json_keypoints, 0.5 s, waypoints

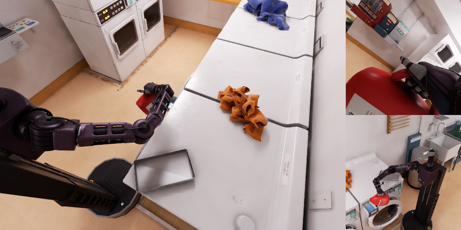R 545 -199 83, 10 39 -92, 21 89 40, 0, tips 54 80 67, 19 30 53, 4 30 46, -10 29 42, -24 30 49. Camera 65 -646 805, 48 27 -84, 47 -88 -2
{"arm": {"points": [532.8, -245.2, 193.3, 543.1, -207.6, 79.3, 547.3, -189.8, 87.3], "thumb": [54.4, 80.5, 67.0], "index": [18.8, 30.5, 52.7], "middle": [4.2, 30.0, 46.3], "ring": [-9.5, 28.9, 41.7], "little": [-23.5, 29.7, 49.0]}}

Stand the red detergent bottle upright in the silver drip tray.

{"arm": {"points": [522.2, -240.4, 197.8, 541.0, -207.7, 83.4, 544.7, -189.3, 91.1], "thumb": [53.9, 80.6, 67.3], "index": [18.2, 32.5, 50.5], "middle": [4.8, 33.3, 46.3], "ring": [-9.9, 29.9, 40.4], "little": [-23.5, 30.7, 47.1]}}
